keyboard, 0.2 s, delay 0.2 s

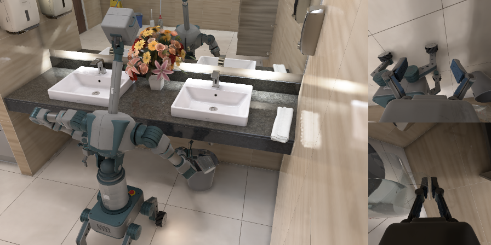R 174 1387 1651, 96 19 19, 26 -88 -40, 8. L -664 1401 1581, 0 100 0, 55 0 84, 96. Base. Camera 1842, 0 56 83, 100 0 0

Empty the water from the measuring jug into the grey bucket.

R> a5 f1 w8 k3 l2 x8
